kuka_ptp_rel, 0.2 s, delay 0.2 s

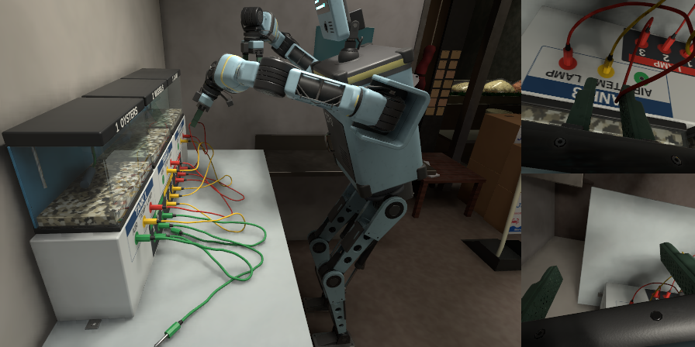R joints 146 51 -90 105 121 -110 36, 402 -257 377, -1 0 -100, -41 91 1, 110. L joints 126 -4 -105 63 83 -72 70, 631 -60 210, 50 1 -87, -1 100 1, 27. Torso joints 457. Base. Camera 476 1118 545, -8 -90 -42, -100 8 3

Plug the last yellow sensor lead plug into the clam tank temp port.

L: PTP_REL {A1 -0.42, A2 0.13, A3 1.09, A4 -1.32, A5 2.23, A6 -1.82, A7 -2.35}
L: GRIP(30.1)
